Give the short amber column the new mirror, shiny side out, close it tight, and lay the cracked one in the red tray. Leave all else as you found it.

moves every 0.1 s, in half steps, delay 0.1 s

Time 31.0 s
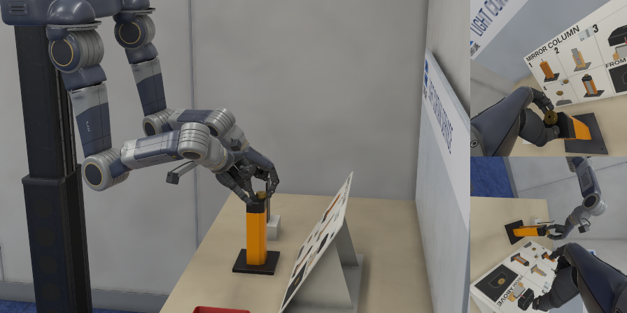C516 R504637639565576504495500600059t515496624i516597626m506543574r490540566l479539559e417624648 L515660703499600501400499502033t516477624i524430626m506430626r490459560l478460554e434624760

L500500502498594499500r500502503l501501503e497498536
L501500504498596500500
L499502504498598500500r500501503
L499500502498602500500l500500502e572478542
L499500502500606502500r500499502
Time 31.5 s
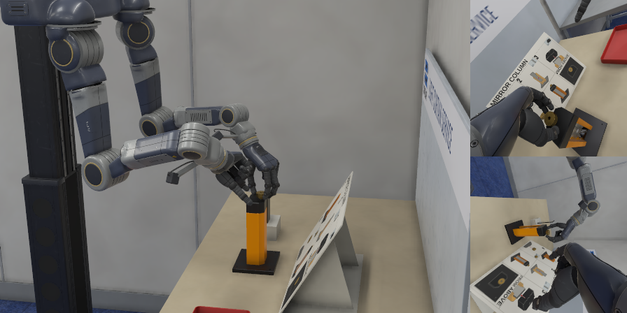C516 R504637639565576503495500600059t515496624i516597626m506543574r490540566l479539559e417624648 L515660703500600500440500580033t516477624i524430626m507429626r490461564l479461558e441622769

L499500504500606502500
L499498502499608502500
L498496500499608502500
L498496500499606502500r500500501
L498496500499606502500
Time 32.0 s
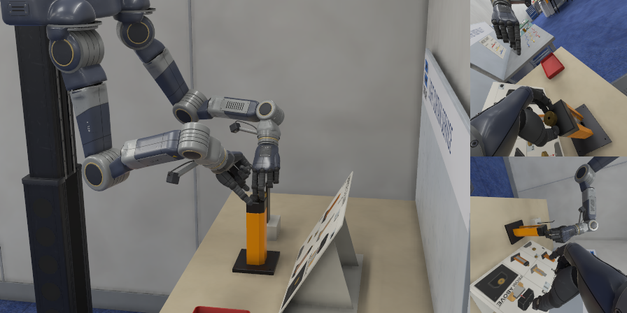C516 R504637639565576503495500600059t515496624i516597626m506543574r490540566l479539559e417624648 L515660703501600501527499596033t516477624i524430626m507429626r490460565l479461559e464611773

L500494498499594502500
L500494498499574502500e560440442
L498496500500552500500
L497498503500534500500
L497498503500520500500
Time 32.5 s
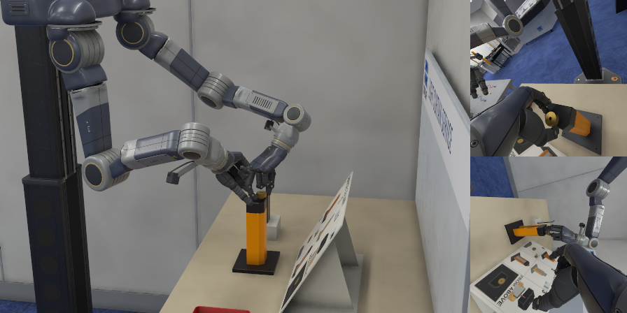C516 R504637639565576503495500600059t515496624i516597626m506543574r490540566l479539559e416624648 L516660703500600500586500550033t516477624i524430626m507429626r490460566l479461559e483596760

L499498502
L498500500500502500500
L496500501
hold
hold
